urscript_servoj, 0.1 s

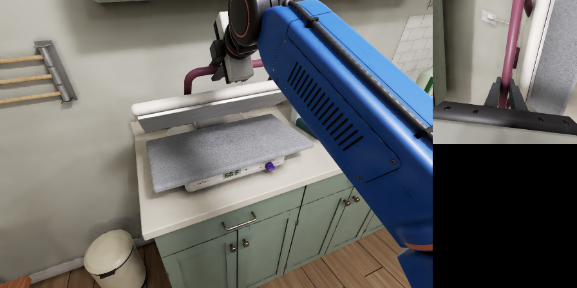R joints 39 -17 78 -7 60 97, 654 -411 395, 61 -61 -51, -36 36 -86, 22. Camera 401 116 540, 37 -75 -55, -91 -42 -5
servoj([0.6749, -0.3014, 1.3671, -0.1138, 1.0433, 1.6854])
rq_move(211)

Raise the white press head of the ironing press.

servoj([0.6846, -0.2346, 1.2596, -0.1077, 1.0337, 1.6738])
rq_move(227)
